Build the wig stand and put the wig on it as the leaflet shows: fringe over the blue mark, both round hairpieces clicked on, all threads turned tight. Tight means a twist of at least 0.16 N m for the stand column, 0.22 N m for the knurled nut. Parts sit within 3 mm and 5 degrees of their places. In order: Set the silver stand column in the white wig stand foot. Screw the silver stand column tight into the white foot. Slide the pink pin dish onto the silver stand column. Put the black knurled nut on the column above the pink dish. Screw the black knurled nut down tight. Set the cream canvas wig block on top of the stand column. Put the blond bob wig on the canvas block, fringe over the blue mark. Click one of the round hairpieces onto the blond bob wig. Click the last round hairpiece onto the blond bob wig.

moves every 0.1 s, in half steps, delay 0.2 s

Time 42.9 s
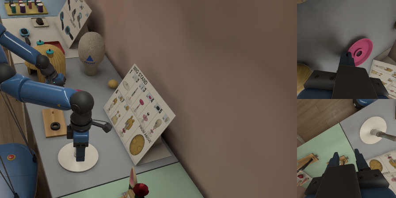C537 R472716439500600499483500598051e399665470 L428769585550587503586450506004e334672590

L501452497501502502500
L507422483500516506500
L513402462497530511500
L527402434495534512500
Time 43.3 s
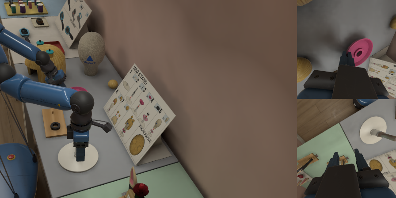C537 R472716439500600499483501598051e399665470 L429762584549587502587451504004e331672591

L541414411497532509500
L548426394496530508500
L550436387494528508500
L549442383494526508500
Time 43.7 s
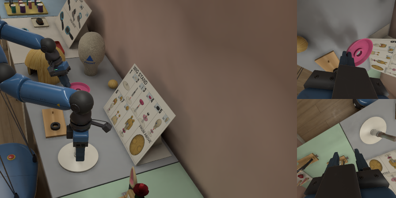C537 R472716439500600499483501598051e399665470 L435741569541591490589458484004e333672591

L545444380494524506500
L540446378493524504500
L535448375492524502500
L531450374491524499500
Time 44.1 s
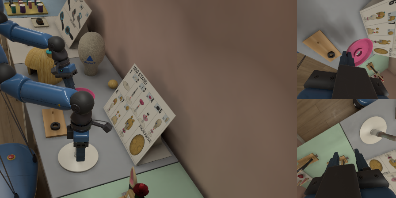C537 R472716439500600499483501598051e399665470 L445729543533592479587462469004e349672587

L526452372492524496500
L521456369492526494500
L518464372493528492500
L513484391498530486500
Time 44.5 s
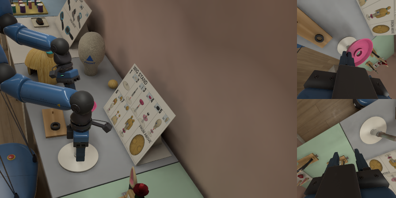C537 R472716439500600499483501598051e399665470 L451718515529590469579459455004e364669577

L509506417505530482500
L506526452505524484500
L503534482504516486500
L500524500
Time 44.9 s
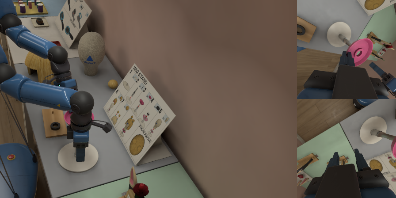C537 R472716438500600499483500598051e399665470 L453717493531588463563452439004e372664566

L499510504501502497500
L501500502
hold
hold
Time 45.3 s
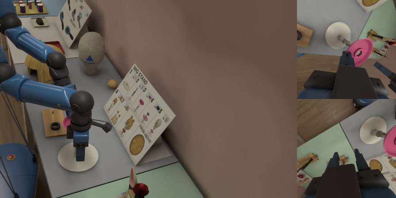C537 R472716439500600499483501598051e399665470 L454721493533587462557450435004e372664565

hold
L503512501503500503500
L507528502505500509500
L504548501504500507500
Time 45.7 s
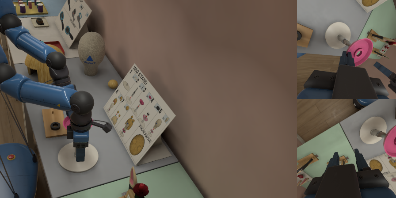C537 R472716438500600500483500598051e399665470 L454721493532587463558451435004e372664565

L502564499
L500566500
L498556501
L498540501
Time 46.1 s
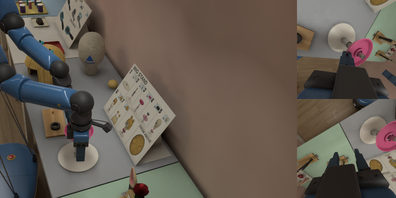C537 R472716439500600499483501598051e399665470 L455733493529589465559455433004e377661562

L498526501
L499520503
L498526501
L501522497
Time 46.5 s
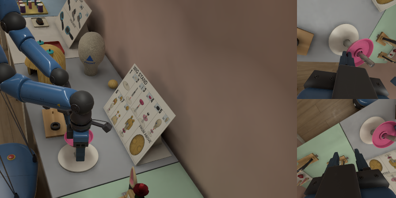C537 R472716439500600499483501598051e399665470 L454741493530589465559454434004e379659560

L502518499
L500510500
hold
hold
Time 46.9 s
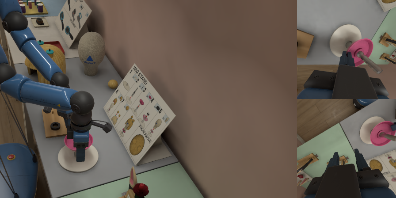C537 R472716438500600500483500598051e399665470 L455746493529589465559455433004e382657558

hold
hold
L500504500
L500508500
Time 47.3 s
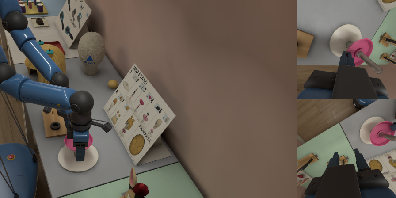C537 R472716439500600499483501598051e399665470 L454746493529589465559455434004e382657558

L500510500
L499510498
L499508498
L500498500
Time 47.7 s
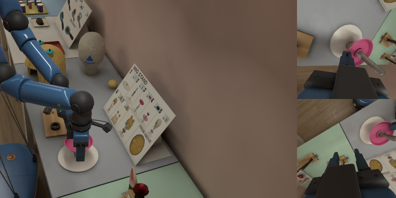C537 R472716439500600499483501598051e399665470 L454748493529589465559454434004e383656557

L500498500
hold
hold
hold
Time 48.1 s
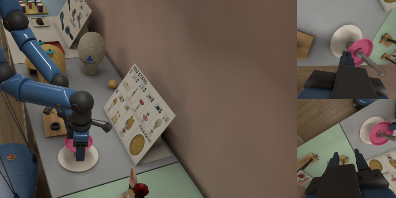C537 R472716439500600499483501598051e399665470 L454748493529589465559455434004e383656557

hold
L499500498500500500514
hold
hold
hold
